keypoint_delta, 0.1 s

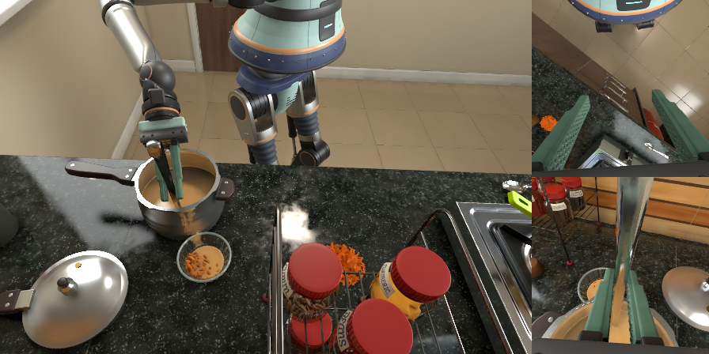R -152 457 344, 20 47 -86, -98 2 -21, 14. L 260 222 780, 0 100 0, 72 0 70, 80. Camera 1480, 3 76 65, 100 -4 0

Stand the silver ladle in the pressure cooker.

R500500500486500497514499503 L500500500
